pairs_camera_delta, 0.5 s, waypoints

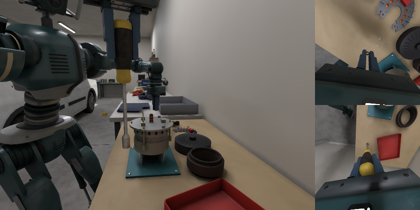R -60 -91 267, -1 98 21, 89 -9 44, 29. L -10 17 831, -1 98 20, 59 17 -79, 9. Base. Camera 327, 0 -98 -19

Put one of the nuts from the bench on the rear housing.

R: position x=+0 y=+0 z=+0 grip=-29 | L: position x=-20 y=-32 z=-193 rotation rx=-0.1 ry=-15.5 rz=-3.3 grip=-9
